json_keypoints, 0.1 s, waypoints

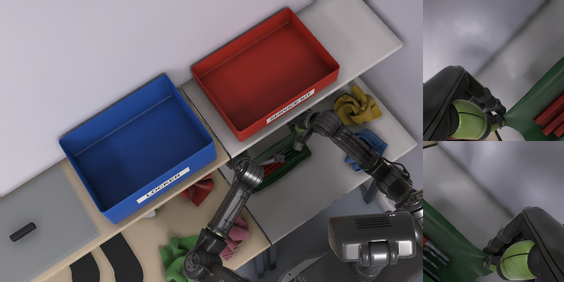R 521 -180 108, 1 0 -100, 98 19 1, 0, tips 14 40 125, 20 53 126, 4 51 126, -13 47 122, -28 49 109. L 521 26 109, 0 1 -100, -98 19 0, 0, tips 15 -39 125, 23 -51 126, 3 -47 125, -12 -47 122, -28 -49 109. Base. Camera -57 321 1932, 36 -13 -92, -55 -83 -10
{"right": {"points": [520.4, -179.4, 228.4, 511.4, -181.4, 108.3, 531.1, -177.7, 108.5], "thumb": [13.7, 39.9, 125.2], "index": [19.8, 52.9, 126.3], "middle": [3.7, 51.5, 125.9], "ring": [-12.5, 47.3, 121.8], "little": [-27.9, 48.9, 109.2]}, "left": {"points": [521.7, 24.8, 228.9, 511.5, 27.4, 109.0, 531.2, 23.6, 108.9], "thumb": [15.5, -39.0, 125.4], "index": [22.6, -51.3, 126.0], "middle": [2.5, -47.4, 124.9], "ring": [-12.5, -47.2, 121.9], "little": [-27.6, -48.8, 109.2]}, "base": [0.0, 0.0, 0.000]}

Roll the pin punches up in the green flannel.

{"right": {"points": [532.0, -180.2, 225.3, 521.8, -182.3, 105.4, 541.5, -178.7, 105.3], "thumb": [17.7, 69.5, 111.7], "index": [19.5, 34.3, 118.2], "middle": [4.6, 42.6, 121.4], "ring": [-12.5, 47.9, 121.8], "little": [-27.8, 49.6, 109.2]}, "left": {"points": [533.1, 25.2, 225.5, 521.6, 27.6, 105.6, 541.5, 23.8, 105.4], "thumb": [18.0, -69.0, 111.9], "index": [19.0, -33.0, 117.8], "middle": [4.3, -41.0, 121.2], "ring": [-12.5, -48.4, 121.8], "little": [-27.7, -49.0, 109.2]}, "base": [0.0, 0.2, 0.000]}
